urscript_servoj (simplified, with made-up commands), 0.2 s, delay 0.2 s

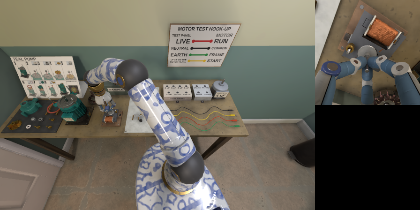R joints -17 47 15 79 -13 57 -34, 548 250 896, -1 0 -100, 35 94 -1, 2, tips 0 -10 146, 8 4 146, -8 4 146. Torso joints 534. Camera 9 125 1549, 56 -21 -80, -36 -93 0
servoj([-0.3036, 0.8128, 0.2693, 1.3861, -0.2303, 0.9874, -0.5882])
rq_move(251)
set_thumb([0.000, -0.010, 0.146])
set_index([0.008, 0.004, 0.146])
set_middle([-0.008, 0.004, 0.146])
set_torso([0.534])

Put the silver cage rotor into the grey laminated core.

servoj([-0.3040, 0.8150, 0.2690, 1.3849, -0.2307, 0.9863, -0.5882])
rq_move(248)
set_thumb([0.000, -0.012, 0.146])
set_index([0.009, 0.005, 0.146])
set_middle([-0.008, 0.005, 0.146])
